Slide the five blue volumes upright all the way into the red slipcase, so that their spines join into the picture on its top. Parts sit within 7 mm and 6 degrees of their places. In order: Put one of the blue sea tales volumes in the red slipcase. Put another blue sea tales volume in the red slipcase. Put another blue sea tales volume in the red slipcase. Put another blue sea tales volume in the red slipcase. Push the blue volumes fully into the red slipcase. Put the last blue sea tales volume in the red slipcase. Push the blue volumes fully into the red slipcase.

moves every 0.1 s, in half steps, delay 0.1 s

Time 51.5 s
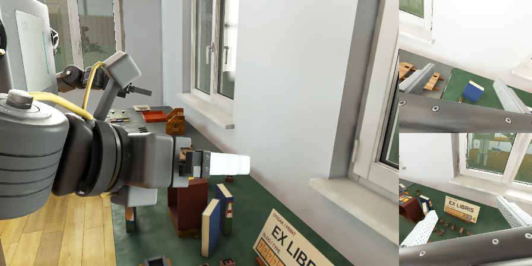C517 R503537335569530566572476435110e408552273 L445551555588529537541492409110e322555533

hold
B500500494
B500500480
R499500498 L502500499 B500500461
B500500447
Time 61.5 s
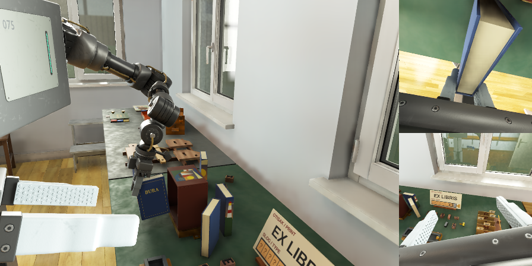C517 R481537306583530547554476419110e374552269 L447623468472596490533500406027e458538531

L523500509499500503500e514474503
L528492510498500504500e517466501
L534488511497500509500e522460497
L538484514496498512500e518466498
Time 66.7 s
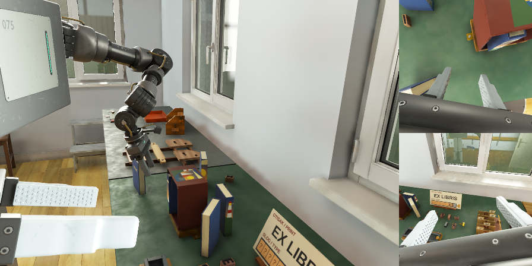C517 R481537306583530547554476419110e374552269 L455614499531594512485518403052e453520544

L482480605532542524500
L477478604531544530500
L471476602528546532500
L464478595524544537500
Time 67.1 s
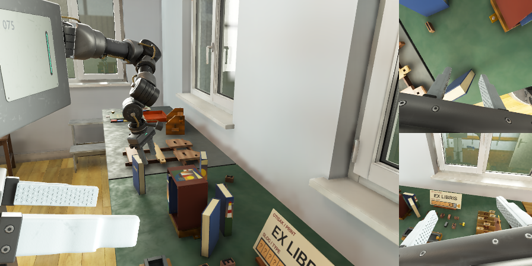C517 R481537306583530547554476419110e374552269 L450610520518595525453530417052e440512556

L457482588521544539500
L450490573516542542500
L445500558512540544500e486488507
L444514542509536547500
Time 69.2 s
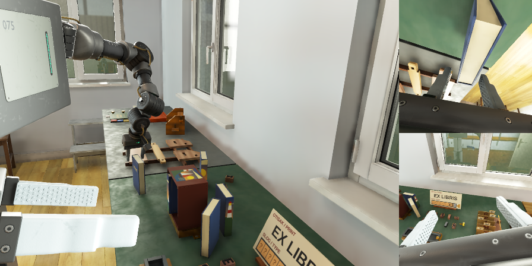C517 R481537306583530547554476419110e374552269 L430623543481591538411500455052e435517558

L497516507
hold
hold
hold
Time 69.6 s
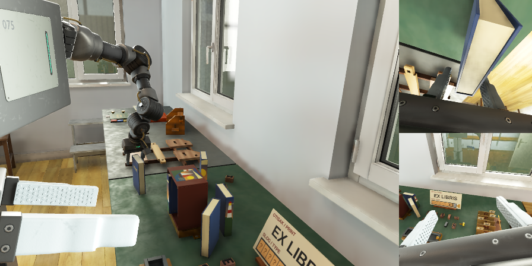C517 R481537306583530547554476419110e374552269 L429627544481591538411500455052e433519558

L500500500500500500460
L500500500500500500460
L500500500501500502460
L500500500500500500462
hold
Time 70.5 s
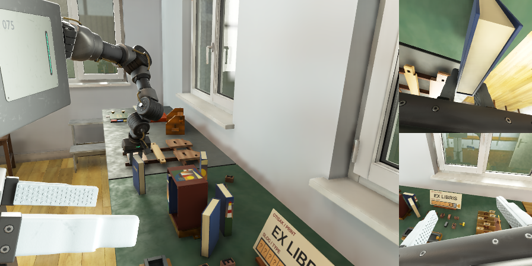C517 R481537306583530547554476419110e374552269 L429626544481591538411500455027e433519558

L518458462502480484500
L522462443501472480500
L522472428499468477500
L517486417496464476500
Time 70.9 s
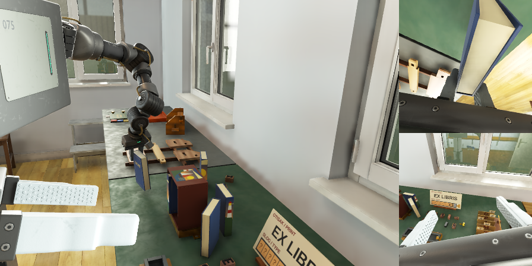C517 R481537306583530547554476419110e374552269 L433619536485592537419510442027e438517556

L510496412495462477500
L501502403491462479500e561524451
L494506396490460480500e576520434
L490508390486458485500e573518429
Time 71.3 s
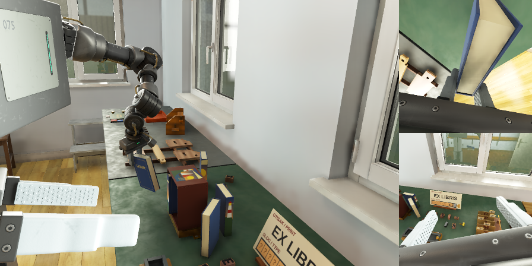C517 R481537307583530547554476419110e374552269 L435619518491595530439519423027e451522545

L488506383483454489500
L490500375482448495500
L493494368482444502500
L501490366483440506500
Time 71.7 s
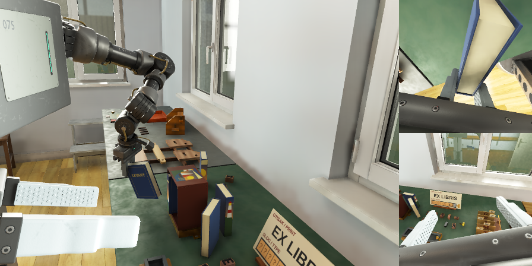C517 R481537306583530547554476419110e374552269 L433620494489598517468513406027e463527531

L512492365483438511500e540502440
L528500372485438514500e528506451
L544510381488440515500e515520464
L550514408490448511500e504522476
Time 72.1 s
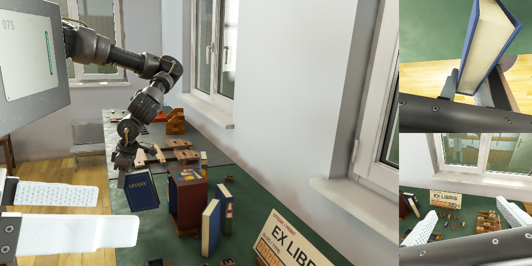C517 R481537306583530547554476419110e374552269 L436620468476597500509503400027e470529520

L547512443494460506500
L536508474497476502500
L519504492
L506498498499496498500
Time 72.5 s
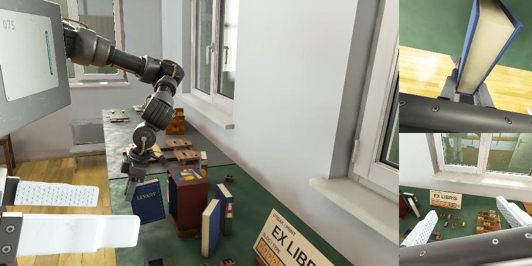C517 R481537306583530547554476419110e374552269 L444622457471595491532500405027e470531519

hold
hold
L510500505502500496500
L520502509
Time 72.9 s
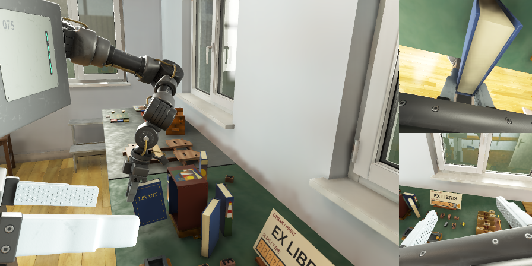C517 R481537306583530547554476419110e374552269 L444622457472595490533500406027e469531519

L531502511
L534500511
L532502513
L527504511500500500500
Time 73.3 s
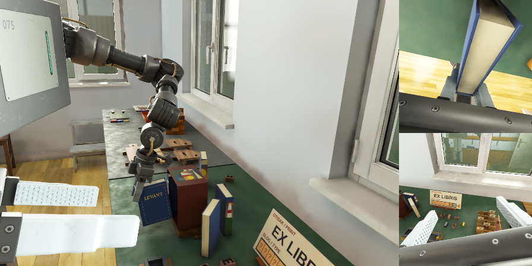C517 R481537306583530547554476419110e374552269 L450623459473596490533500406027e469529521

L524502511499500503500
L525494512499500506500
L529488515497500509500
L535484518496500512500
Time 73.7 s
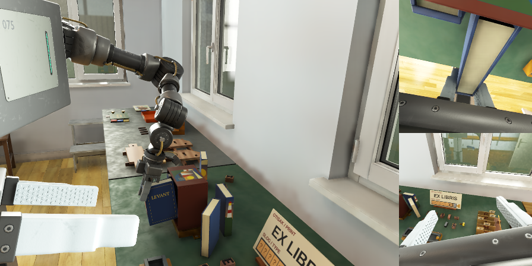C517 R481537306583530547554476419110e374552269 L455623462470595490533500406027e469527522

L543486522496500512500
L547488524497500509500
L545492521499500506500
L539494515
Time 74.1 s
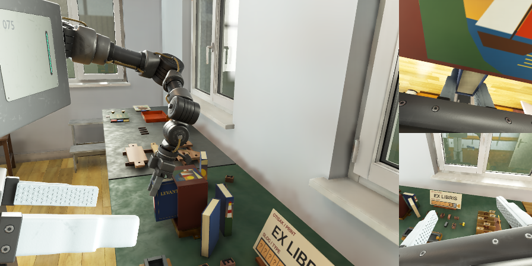C517 R481537306583530547554476419110e374552269 L463620466462591487533500406027e470524523

L527496509
L518498505
L508498502500500500500
hold
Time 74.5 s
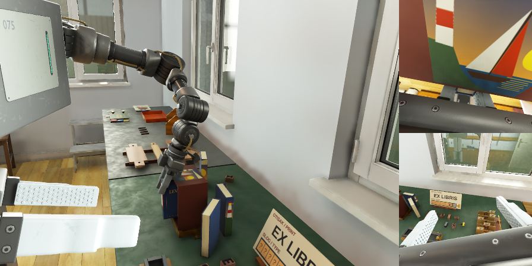C517 R481537306583530547554476419110e374552269 L468620468461591487533500406027e471523522

hold
L500500500500500500525
hold
hold
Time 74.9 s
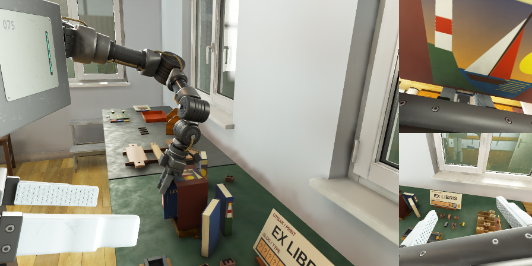C517 R481537306583530547554476419110e374552269 L468620468460591487533500406035e471523521

hold
L498498501
L490492495498504497500
L478486488495508492500
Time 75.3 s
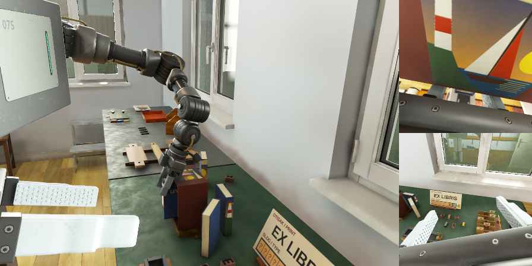C517 R481537306583530547554476419110e374552269 L468620468461591487533500406052e471523522

L469476478487516480500
L469468470478520469500e476482544
L474462464473526458500e471482550
L483462463472528454500
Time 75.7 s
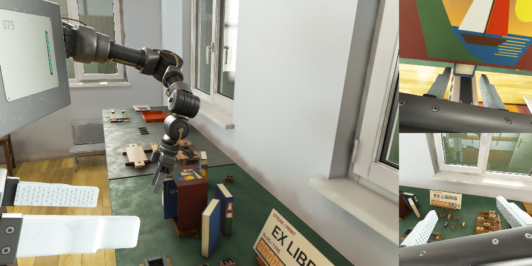C517 R481537306583530547554476419110e374552269 L463615463473594481521486403052e467520529

L494462461473532451500
L506464462475534452500
L518466465481538453500
L527466468487540454500
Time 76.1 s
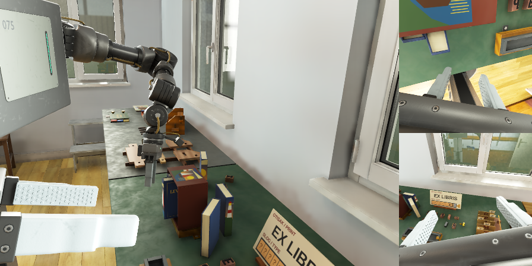C517 R481537306583530547554476419110e374552269 L462607455500594467491467406052e461521536

L538468470492546455500
L547470474497548459500
L556476476502552463500
L561482479507554467500
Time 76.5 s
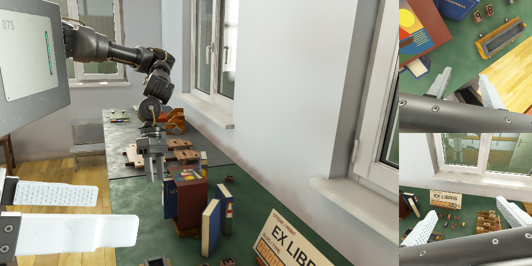C517 R481537306583530547554476419110e374552269 L470601450516591461453472417052e461520537

L565490482508556468500e520482482
L567496482509556470500e520486480
L567504485510558472500
L568510487511558473500
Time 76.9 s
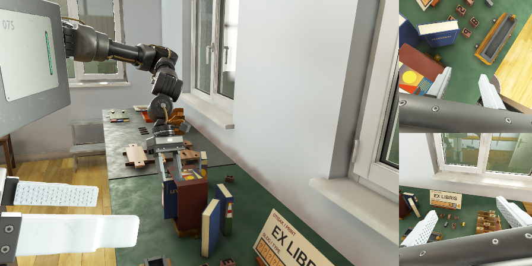C517 R481537306583530547554476419110e374552269 L483599446519589459420490440052e465518533

L567518490514558474500
L568522494516558477500
L565526498522558483500
L564526503528556489500
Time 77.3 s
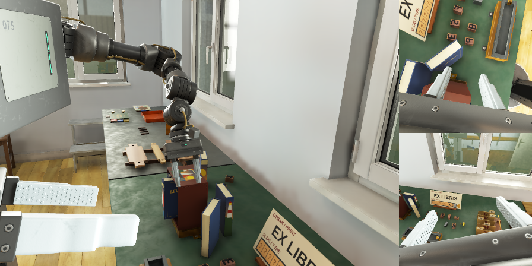C517 R481537306583530547554476419110e374552269 L497603444517590461403508476052e470517526

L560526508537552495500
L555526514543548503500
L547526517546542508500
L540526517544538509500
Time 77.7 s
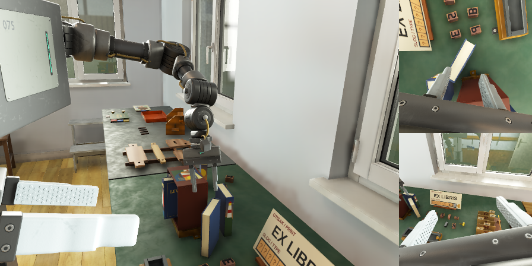C517 R481537306583530547554476419110e374552269 L507608446509597477401512510052e478513512

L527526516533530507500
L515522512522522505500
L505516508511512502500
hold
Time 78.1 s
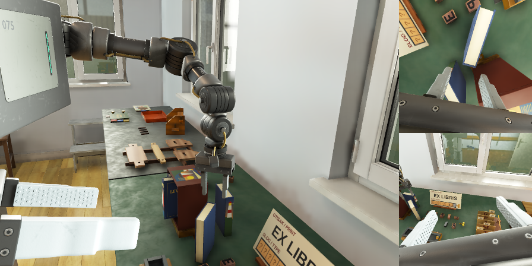C517 R481537306583530547554476419110e374552269 L513613449501600499406501533052e484511493

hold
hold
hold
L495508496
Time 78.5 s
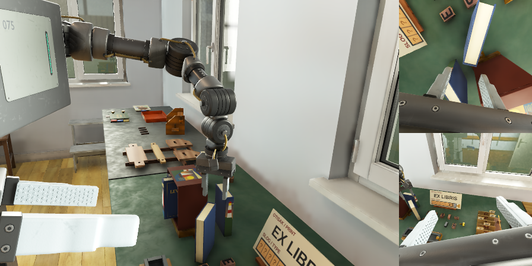C517 R481537306583530547554476419110e374552269 L513614449501600501406500535052e484512491

L489520490
L487532484
L487538480498500501500
L489540479
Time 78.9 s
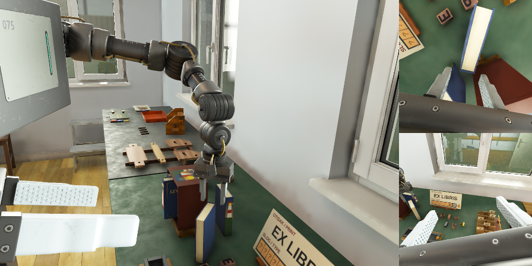C517 R481537306583530547554476419110e374552269 L511618447501600500406500535052e484514490

L491538479
L494530483
L495518489
L497510495
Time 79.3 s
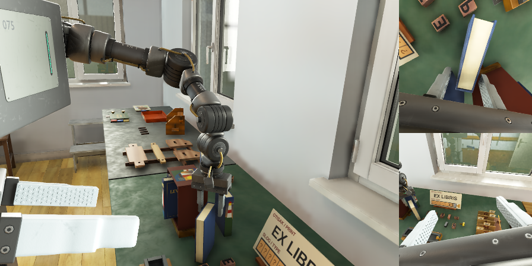C517 R481537306583530547554476419110e374552269 L510625443500600500406500535052e484520485

hold
hold
hold
L500498500500500500460
L500498500500500500460
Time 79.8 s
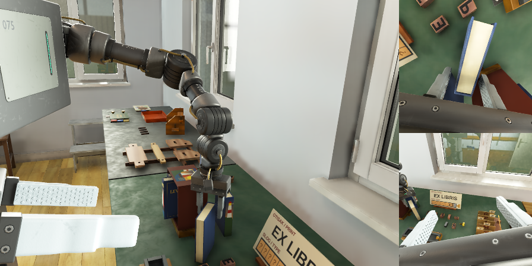C517 R481537306583530547554476419110e374552269 L510626442500600500406500535051e484521485

L500500500500500500460
L500500500500500500463
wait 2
L498492501
L498478504499498498500
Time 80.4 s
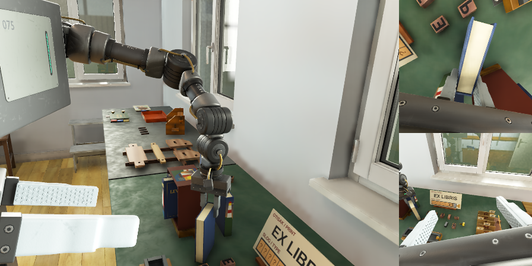C517 R481537306583530547554476419110e374552269 L510626442500600500406500535027e484521485

L494458506495492496500
L486440512490484492500e498458563
L477428515485478488500
L469422518480470484500
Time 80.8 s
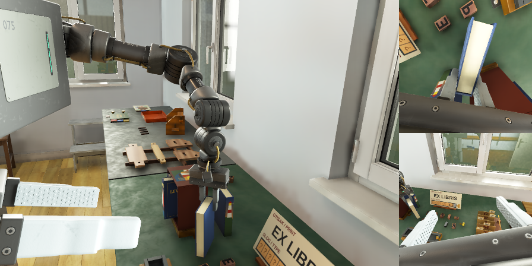C517 R481537306583530547554476419110e374552269 L508618444504600497404505528027e483514496

L459426515477464484500
L451432508475458483500
L445442496470454484500
L436456482469450485500
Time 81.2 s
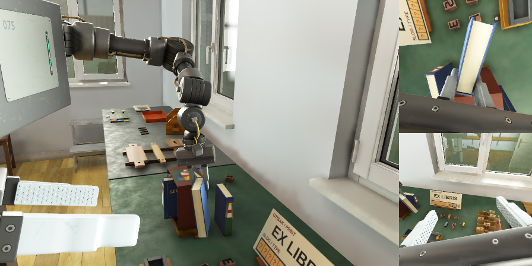C517 R481537306583530547554476419110e374552269 L500604446520597484402520500027e478510514

L429472472468448487500
L427486464468448492500
L427500464469448496500
L428510466469450501500e505540468
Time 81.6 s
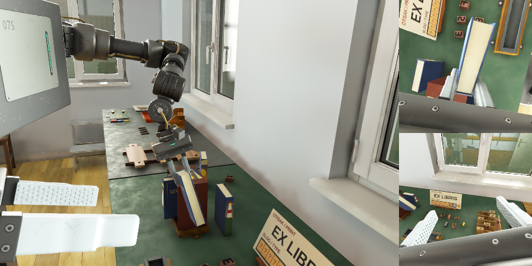C517 R481537306583530547554476419110e374552269 L486599441535590474411524461027e476517516

L429520475473450506500
L426530486473450510500
L427536498475448516500
L427540509475446521500
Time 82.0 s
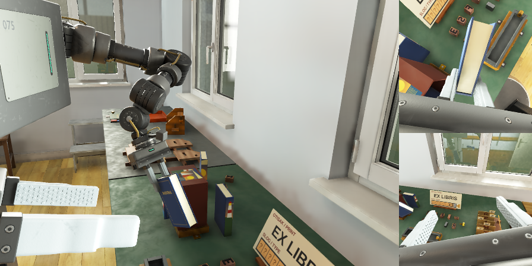C517 R481537306583530547554476419110e374552269 L472604437541587472430510430027e477526507

L433538515479448523500
L439538521485452524500
L448530519491456523500
L457526521494460520500
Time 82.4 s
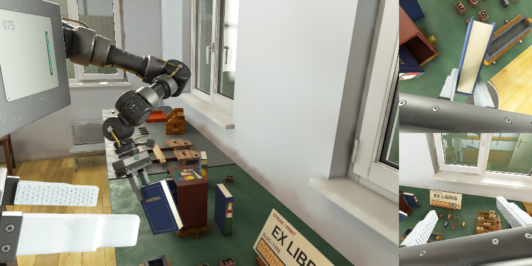C517 R481537306583530547554476419110e374552269 L459612440536590475459491409027e478531500

L463520517499462520500
L465518520501462521500
L467516519506462520500
L467516522509458521500
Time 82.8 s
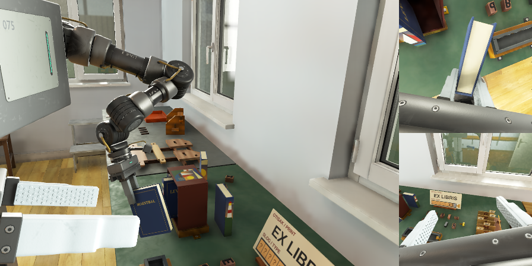C517 R481537306583530547554476419110e374552269 L452616444528594483486487402027e481529488

L468514524511452521500e510486431
L471512526515448519500e509486441
L482508524515454516500e506486462
L496504519511464510500e505488485
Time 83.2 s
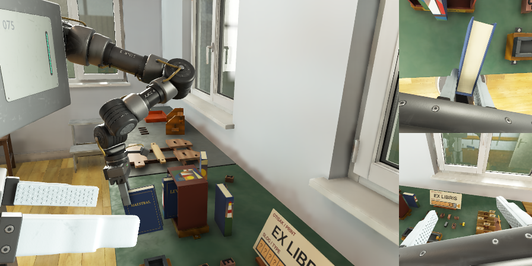C517 R481537306583530547554476419110e374552269 L446619448518598497516494401027e482528479

L505500511505476504500e503492501
Le501496502
hold
hold
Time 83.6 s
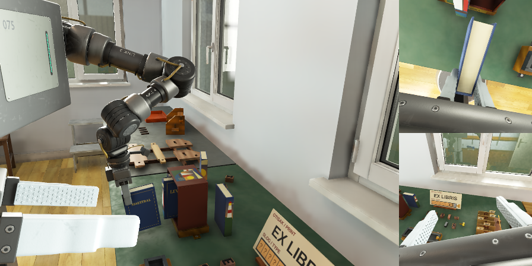C517 R481537306583530547554476419110e374552269 L445620450513599505534500406027e482526479

L500498500
L501498502
L509500506501500497500
L515500509
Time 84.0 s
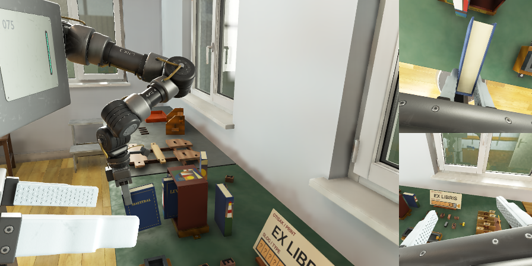C517 R481537306583530547554476419110e374552269 L445620450513599504533500406027e482526479

L524500511
L531498511502500499500
L535498513
L535496513
